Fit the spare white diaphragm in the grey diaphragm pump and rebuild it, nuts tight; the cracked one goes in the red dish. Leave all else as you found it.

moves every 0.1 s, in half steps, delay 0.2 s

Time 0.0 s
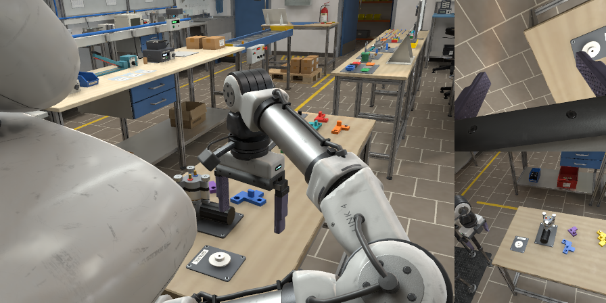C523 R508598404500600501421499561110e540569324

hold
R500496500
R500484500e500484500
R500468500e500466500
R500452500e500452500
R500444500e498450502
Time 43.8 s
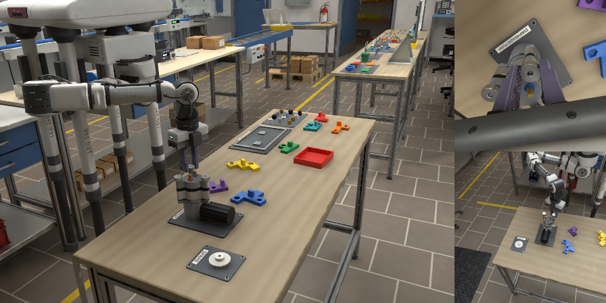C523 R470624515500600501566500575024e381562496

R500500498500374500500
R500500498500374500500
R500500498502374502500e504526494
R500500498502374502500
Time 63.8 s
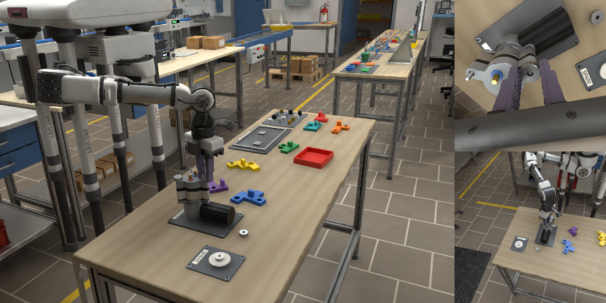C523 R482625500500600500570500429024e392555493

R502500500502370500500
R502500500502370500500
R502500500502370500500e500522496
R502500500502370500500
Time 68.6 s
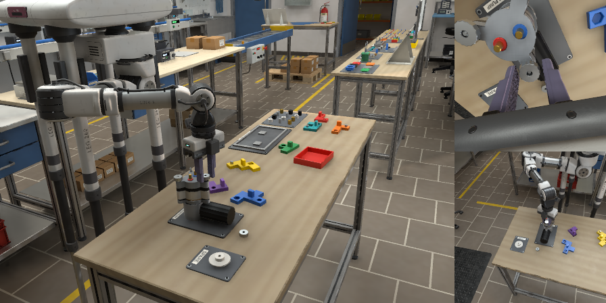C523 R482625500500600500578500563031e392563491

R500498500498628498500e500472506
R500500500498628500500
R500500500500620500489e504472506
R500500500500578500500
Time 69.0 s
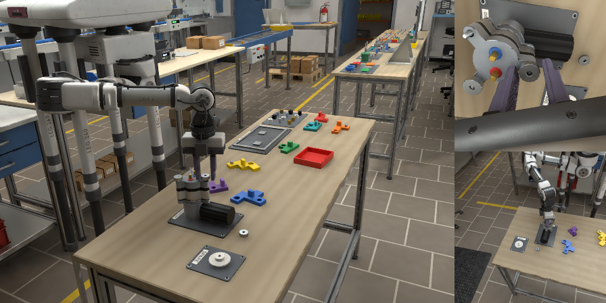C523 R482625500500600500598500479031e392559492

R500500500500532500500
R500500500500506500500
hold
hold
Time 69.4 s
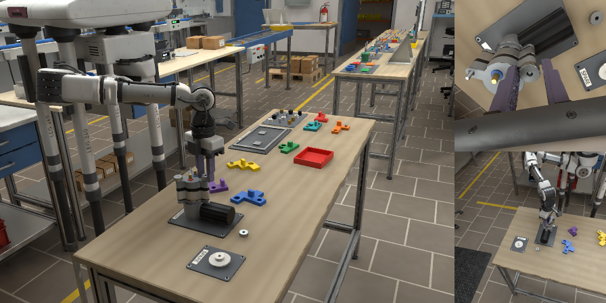C523 R482625500500600500570500429025e393555493

hold
hold
R500500500500450500500
R500500500500400500500e498522496
R500500500502374500500
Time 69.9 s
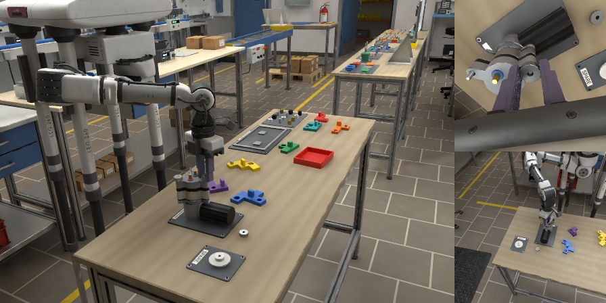C523 R482625500500600500572500430024e392555493

R502500500502372500500e498526494
R502500500502372500500
R502500498500372500500e500522496
R502500498502372500500
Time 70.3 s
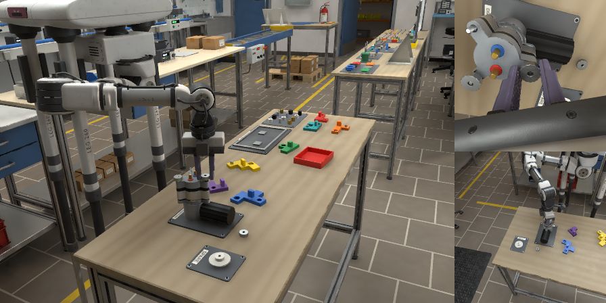C523 R482625500500600500600500509024e392560492

R502500500502372500500e500522496
R502500500502372500500
R502500500500372500500e500516498
R502500500502372500500
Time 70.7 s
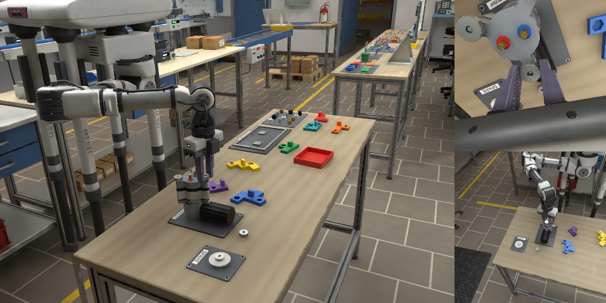C523 R482624500500600500555500584024e392565491

R502502500502372500500e500518498
R502502500502370500500
R502502500502370500500e502514498
R502502500502372500500
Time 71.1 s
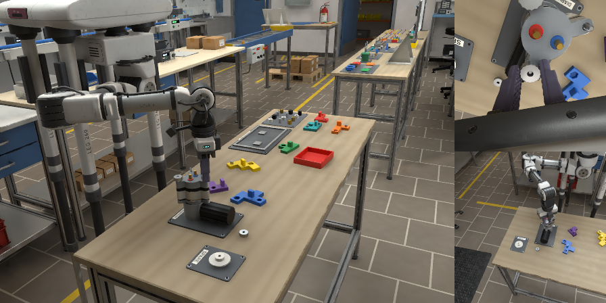C523 R482624500500600500469500595024e392569490

R502502500502372500500e500518498
R502502500502372500500
R502502502502372500500e502512500
R502502502502372500500
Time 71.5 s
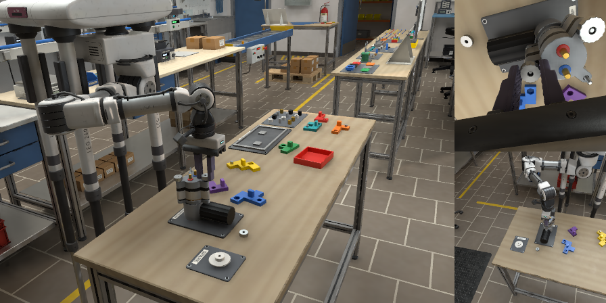C523 R482624499500600500403500524024e392573490

R502502502502372500500e502512498
R500502500502372500500
R500502500502372500500
R500502500502370500500e502512498
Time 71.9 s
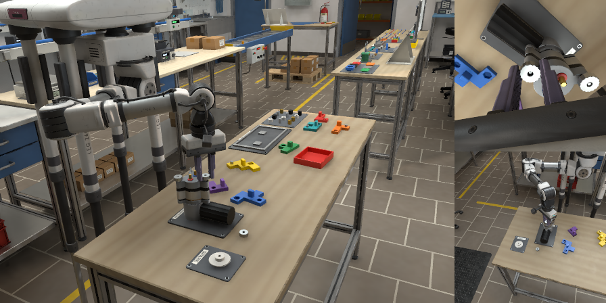C523 R482624500500600500414500448024e392575490

R500500500502378500510
R500500500500422500507
R500502500500468500500
hold
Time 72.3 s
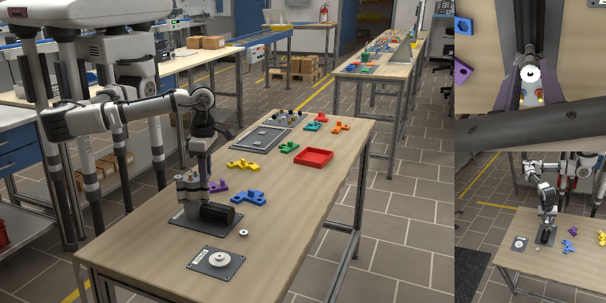C523 R482624500500600500483500401024e393578490

hold
hold
R500498500500508500500
R500498500500550500500e500492498
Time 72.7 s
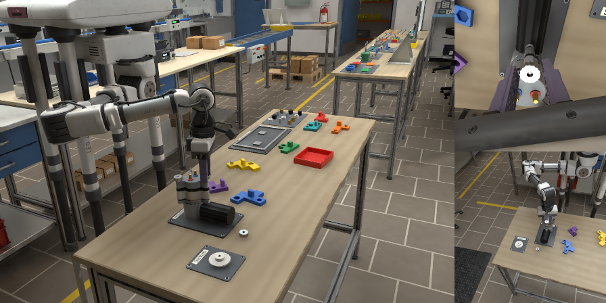C523 R482625499500600500489500401031e393578490

R500500500500596500500
R500500500498622500500e500488500
R500500500498628500500
R500500500498628500500
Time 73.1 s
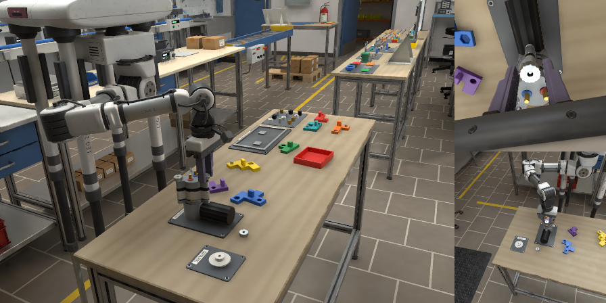C523 R482624500500600500448500415031e393577490

R500502502500628500500e498480502
R500500500500628500500
R500498500498628500500
R500498500498628500500e498486500
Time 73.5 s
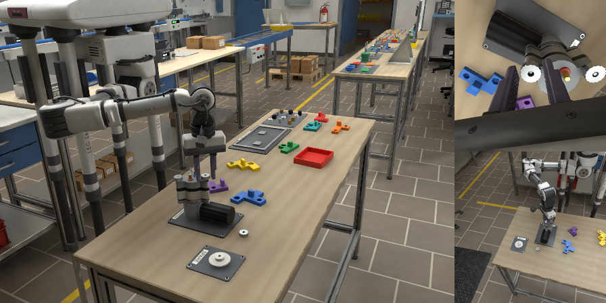C523 R482625500500600500401500487031e392575490

R500500500498628500500
R500502500498628500500e498478502
R500502500500628500500
R500498500500628500500e498482502
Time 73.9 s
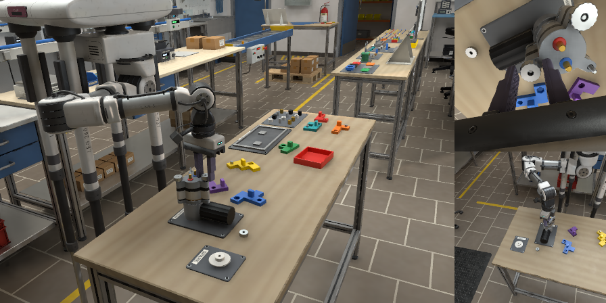C523 R482624500500600500428500570031e392572490

R500498500498628498500
R500500500498628500500e498478502
R500502500500628500500
R502500500500628500500e500472504
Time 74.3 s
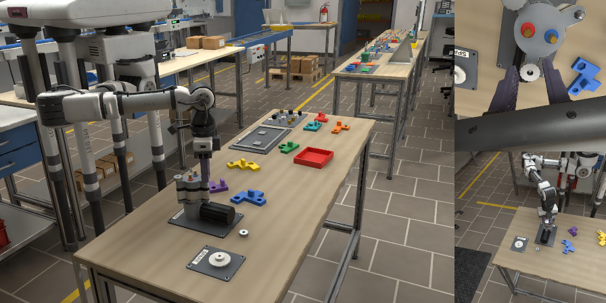C523 R482624500500600500510500600031e392568490

R500500500498628500500
R500498500498630500500
R500500500498628498500e498478504
R500500500500628498500
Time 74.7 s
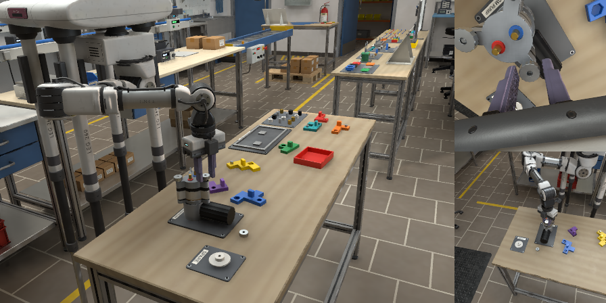C523 R482624500500600500590500544031e392562491

R500500500500628500500e500468506
R500500500500628500500
R500500500498620500489
R500500500498578500500
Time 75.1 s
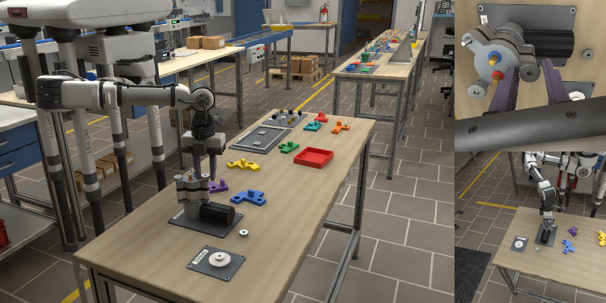C523 R482624500500600500595500468031e392559492

R500500500500532500500
hold
hold
hold
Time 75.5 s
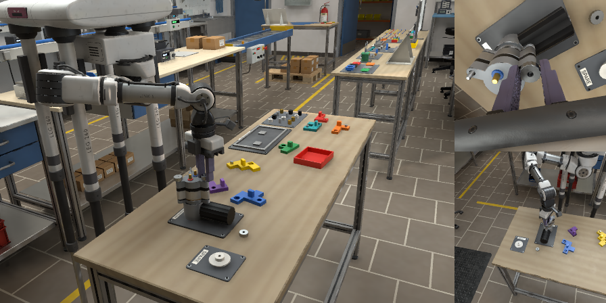C523 R482624500500600500570500429025e392555493

R500500500500500500495
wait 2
R500500500500450500500e500506498
R500500500500402500500
R500500500502376500500e498526494
R502500500502376500500
R502500500502374500500e500522496
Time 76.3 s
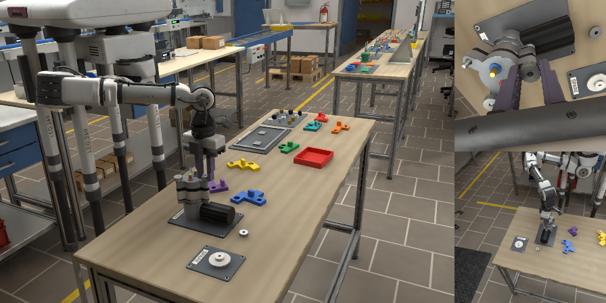C523 R482624500500600500594500465024e392559492

R502500498502374500500
R502500498502374500500
R502500498500374500500e500522496
R502500500500374500500
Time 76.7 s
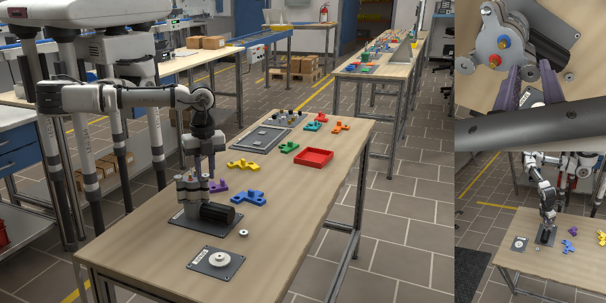C523 R482624500500600500592500540025e392562491

R502500500502374500500e502516498
R502500500502374500500
R502500500502374500500e502516498
R502500500502374500500
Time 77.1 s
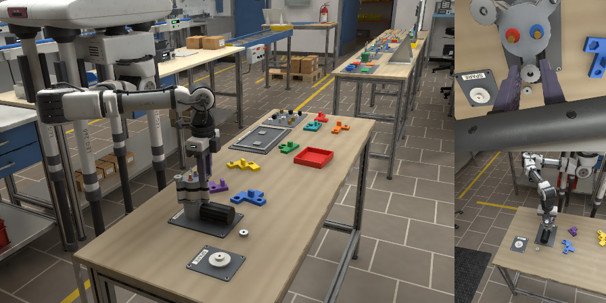C523 R482624500500600500527500596025e392567490

R502500500502374500500e502516498
R502500500502374500500
R502500500502374500500e502516498
R502500500502374500500
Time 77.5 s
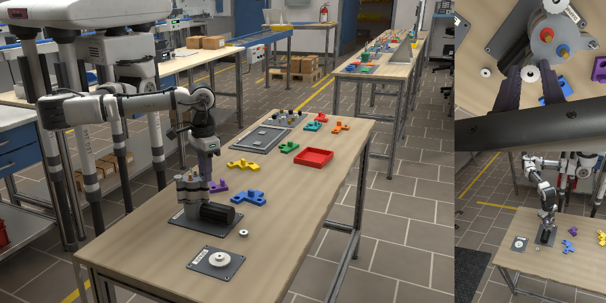C523 R482624500500600500443500582024e392570490

R502500502502374500500e502512498
R502500502502374500500
R502500502502372500500
R500500500502372502500e504514500
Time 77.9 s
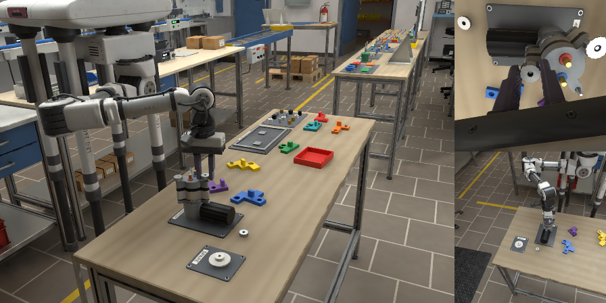C523 R482624499500600500400500497024e392574490

R500500500502374502500
R500500500502374500500e500508498
R500500500502382500500
R500498500500424500500
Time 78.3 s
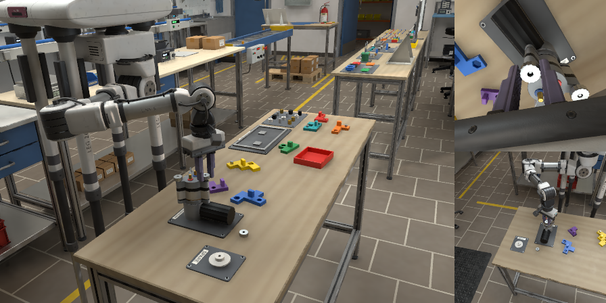C523 R482624500500600500431500428024e393577490

R500494502500468500500
hold
R500498500
hold
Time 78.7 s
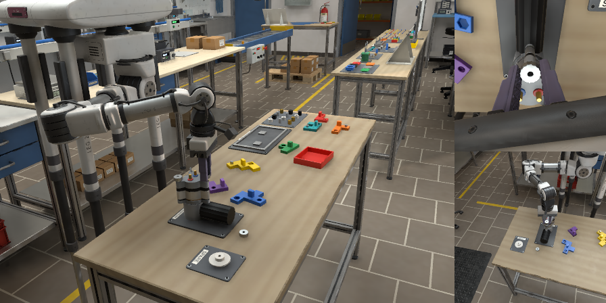C523 R482624500500600500480500402024e393578489

hold
R500484500
R500468500500502500500
R508460498500512500500e510470498
R518464496500524500500
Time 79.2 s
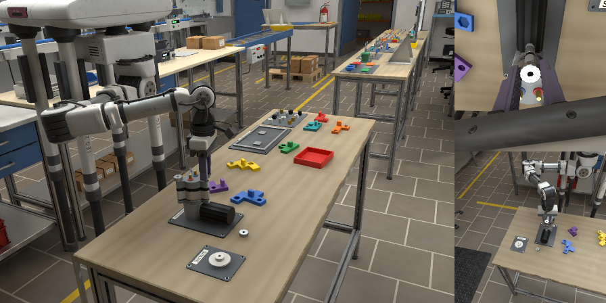C523 R482623500500600500480500402024e393578489

R538480489500544500500
R556500485500562500500
R564522483500580500500e562490487
R564532483498592500500e558492489
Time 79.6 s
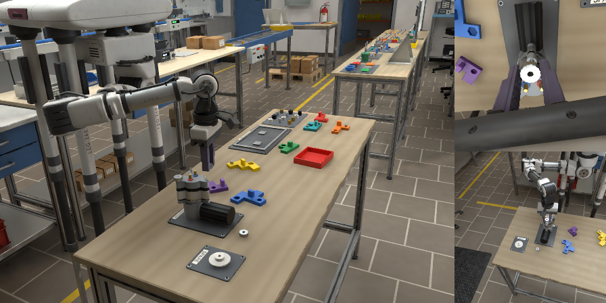C523 R486616499500600500464500407024e397572488

R558538485498596500500e550502491
R552542487498596498500e544514493
R546546487498598498500e542516495
R542548489498598500500e536518495
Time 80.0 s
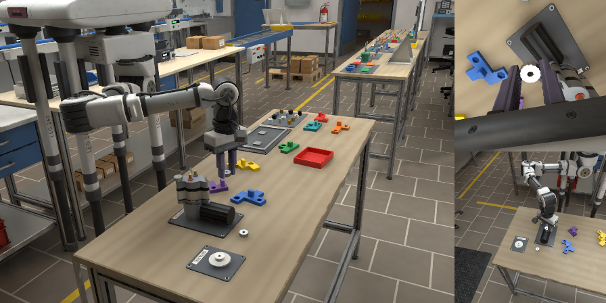C523 R500622495499600501413500451024e411572486

R536552491498596500500e536518497
R532556491498596500500e532524497
R528562494498598500500
R526560494498598500500e522528500
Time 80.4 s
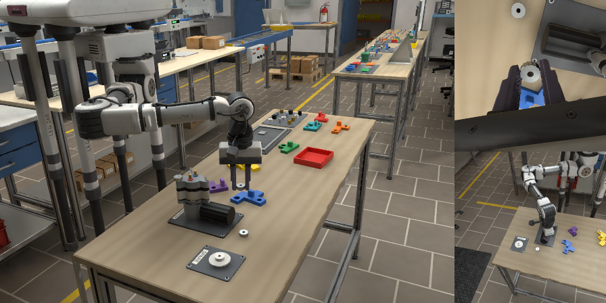C523 R507631493500600500400500509024e417575485

R520570496498594500500e522536502
R516570496498588500500e514536502
R510564500500572498500e512538504
R504556500500556500500e506536504
